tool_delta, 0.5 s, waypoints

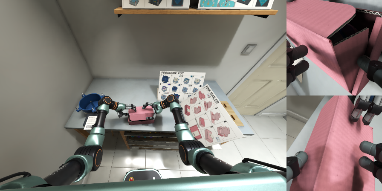R 20 660 410, -79 62 -3, -29 -34 90, 69, tips 0 -45 143, 12 41 144, -12 41 143. L -98 676 427, 67 73 14, -71 69 -14, 66, tips 0 40 143, 12 -43 145, -12 -43 145. Base. Head -3 48. Camera 1581, 0 74 67, 100 0 0

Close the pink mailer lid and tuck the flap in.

R486507506500500508485t500504499i500500500m500500500 L504511511501502499530t500530499i500500499m500500500 B500500500
